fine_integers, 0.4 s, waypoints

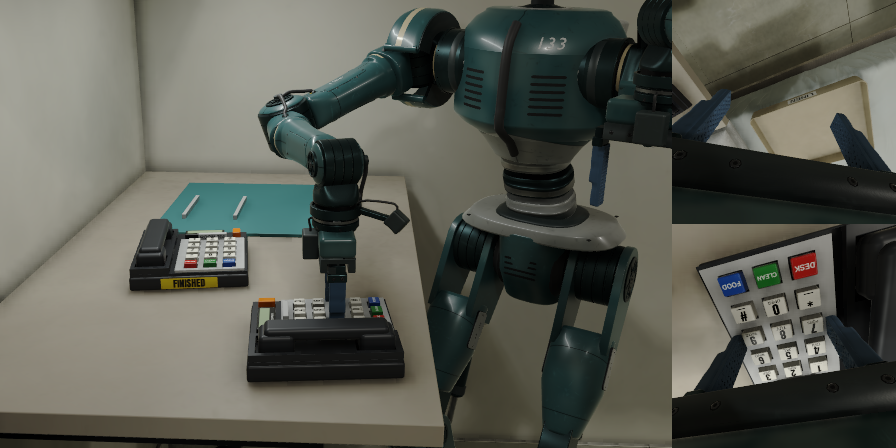R 517 -58 46, 0 0 -100, 75 66 0, 88. L 395 309 238, 0 0 -100, 0 100 0, 110. Base. Camera 1300 541 497, -75 -58 -32, -61 79 1
51696,-5816,4601,12921,28591,-27,8761,39453,30898,23810,-1,31382,8,11000,0,0,0

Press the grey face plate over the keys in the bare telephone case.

51627,-5761,4920,12935,28646,-13,8764,39738,30928,23763,-4,31415,0,11000,1,2,0
